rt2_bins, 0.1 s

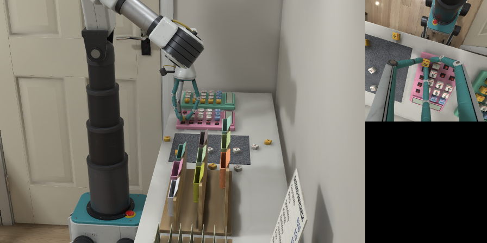R 301 -15 43, -4 -14 -99, 25 96 -15, 22, tips 0 -17 200, 16 9 200, -15 8 200. Base. Camera 465 -1842 853, -8 91 -41, 100 9 0

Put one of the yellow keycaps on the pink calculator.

0 128 128 127 128 128 128 244 128 128 128 128 128 128 128 128 128 128 128 128
